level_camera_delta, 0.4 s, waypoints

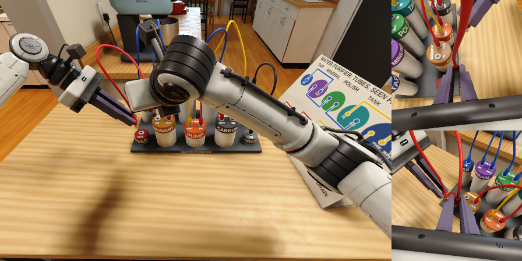R -116 270 384, -40 66 64, 87 7 48, 13. L -193 342 417, 64 76 5, 7 1 -100, 13. Base. Head 0 43. Camera 508, 0 68 73, 100 0 0

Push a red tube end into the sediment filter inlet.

R490553566500526493487 L476548553501505497488 B500500500
